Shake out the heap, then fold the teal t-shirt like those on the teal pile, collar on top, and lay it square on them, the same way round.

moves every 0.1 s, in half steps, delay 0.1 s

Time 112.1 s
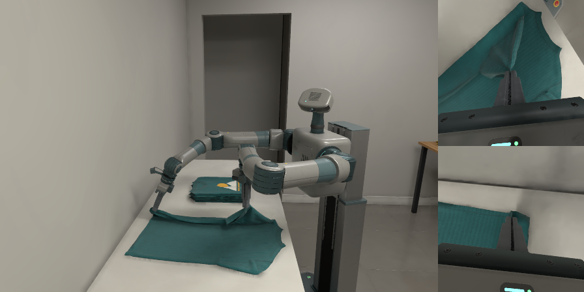C515 R416690625459591506515500599003e496613688 L530671588500600500578500437003e542600505

R498522482499500503500 L495560451500508500500
R501522483 L495562456500508500500
R500524486 L495562458500508500500
R500522486 L495566463498508501500
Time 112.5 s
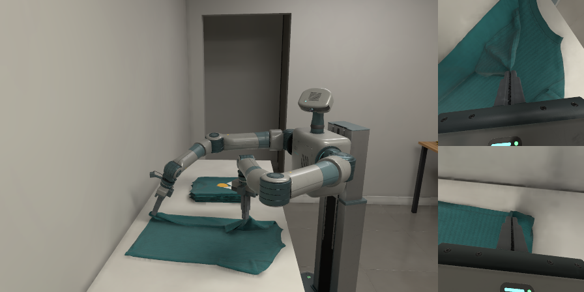C515 R415694622458591506515500599003e496616684 L529681580500600500575500434003e547608498

R500522488 L497568466498506501500
R500524488 L498570471500506500500
R501526490 L498570475500506500500
R500522493 L499560479
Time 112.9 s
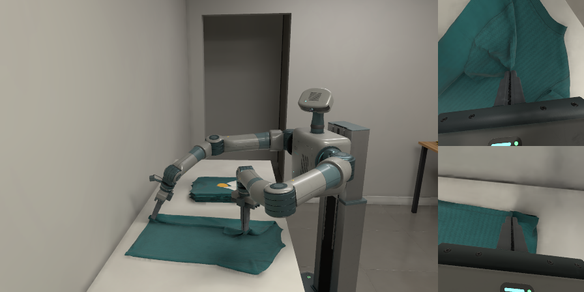C515 R415698620458591506515500599003e496618681 L528693574500600500572500431003e550615494

R502516496 L500548486
R502508499 L500528493
L502514499500502500500
L501502502
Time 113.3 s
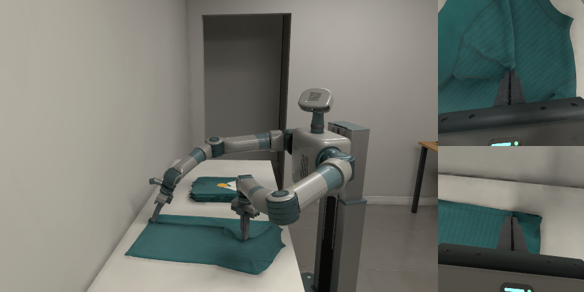C515 R414701619458591506515500599003e496620679 L528700572500600500571500430003e552621492

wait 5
L501498502
hold
hold
R503498501500500500514 L503498505501500502514
R502498499500500500527 L503500508501500502527
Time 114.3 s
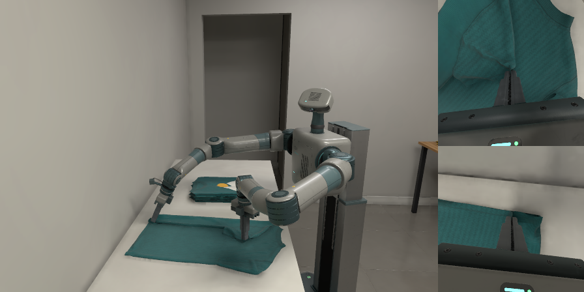C515 R414702619458591506515500599003e496621679 L528700572500600500571500429003e552621492

L507502510
R503496498 L507500510
R503486498 L506488506
R506474498 L505472504e497478502
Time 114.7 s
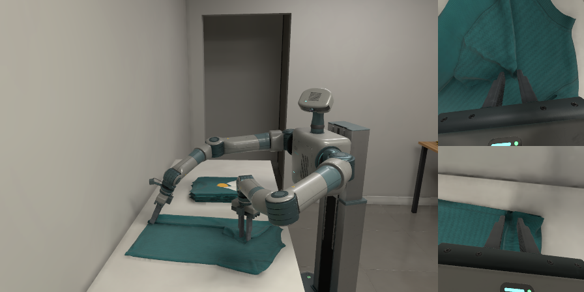C515 R414702619458591506515500599030e496621679 L528701573500600500571500429030e552622492

R509458496 L506450498
R512446497500502500504 L509436496500496500504
R516440492 L514432496499484498500
R518440488499502498505 L514436496499472498507
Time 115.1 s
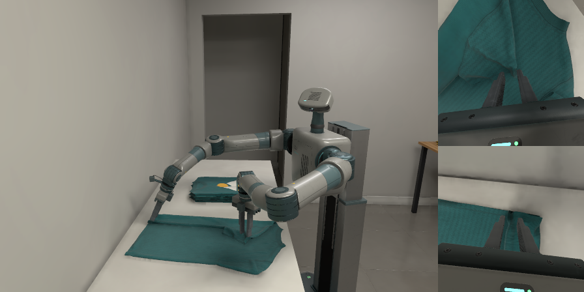C515 R415696618458591506515500599034e496617679 L529695573500600500571501430030e552617492

R520440483498504497500 L515442497500464500500
R522444479498506497506 L517446496500460500504
R523446473497506495500 L521450496500460500500
R524448468498506497505 L520454494500460500503
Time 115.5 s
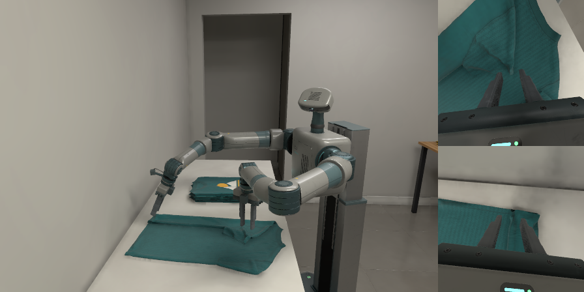C515 R418687615459591506517501599045e496612679 L531685572500600500582500443041e553611491

R524454463497504495500 L523462495500460500500
R526458462497504495500 L525468494499460498500
R522466467498504497500 L521476496499466498500
R519474474499504498500 L518484498499474498500
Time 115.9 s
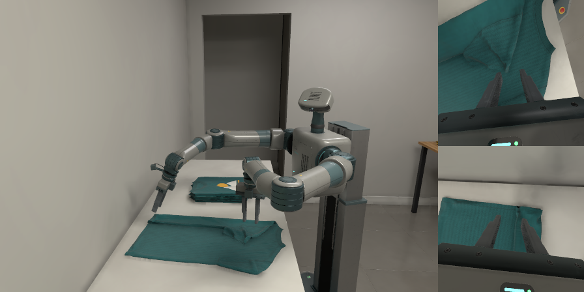C515 R422680610462592506520502598050e496608675 L535678571500600500593500463044e555607489

R512484485 L513492501
R506492494499502498503
L504498502500498500500
hold
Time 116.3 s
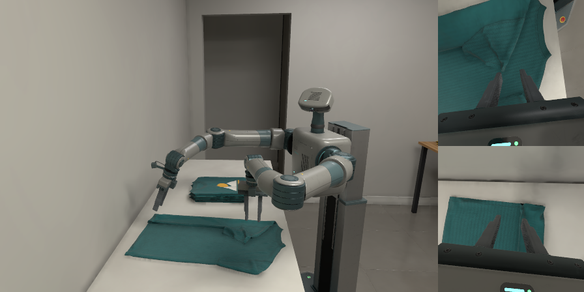C515 R424677606463593506522502598051e497606672 L537677571500600500597500474044e556606489

hold
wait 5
R503498505
hold
hold
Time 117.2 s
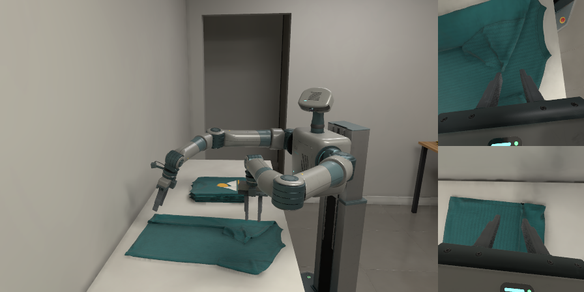C515 R424677606463593506522503598053e497606672 L537677571500600500597500474044e556606488

hold
hold
B503503501
B510512505
B519524509
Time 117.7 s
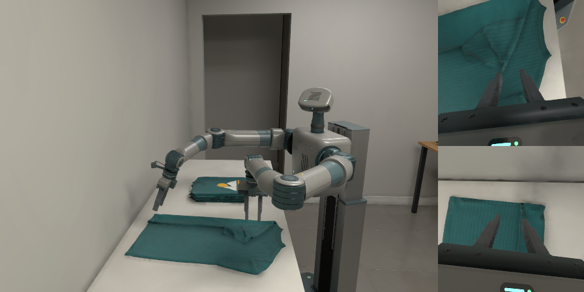C515 R424677606463593506522503598053e496606672 L537677570500600500597500474044e556606488

B528536513
B534544516
B536546518
R503496501501500502500 B533542516
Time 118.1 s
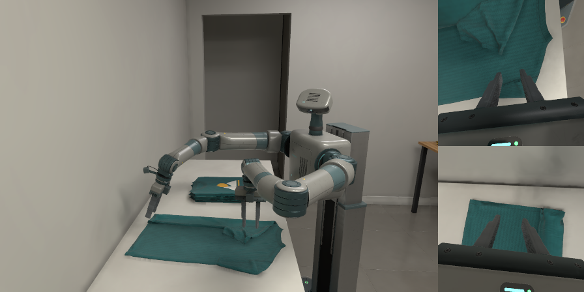C515 R416677579463593504518503598053e485606645 L530677548500600500598500478044e553606464

B526533513
B517521508
L504494509498500501500 B507509504
hold
